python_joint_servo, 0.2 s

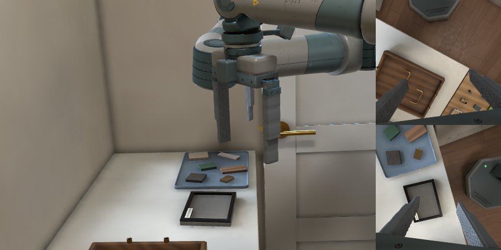R joints 91 2 80 134 82 97 15, 276 -537 283, -1 1 -100, -47 88 1, 78. L joints 107 9 -89 82 107 -95 75, 601 -43 398, 0 0 -100, 0 100 0, 128. Torso joints 772. Base. Camera 1104 654 706, -46 -84 -29, -86 50 -7
right.servo_j([1.582, 0.036, 1.399, 2.347, 1.432, 1.688, 0.258])
right.gripper.move(0.078)
left.servo_j([1.874, 0.152, -1.561, 1.436, 1.860, -1.664, 1.301])
left.gripper.move(0.128)
torso.move(0.772)
base.move(0.000, 0.000, 0.000)

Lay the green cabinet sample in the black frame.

right.servo_j([1.524, 0.157, 1.508, 2.244, 1.561, 1.655, 0.111])
left.servo_j([1.874, 0.151, -1.561, 1.435, 1.861, -1.664, 1.301])
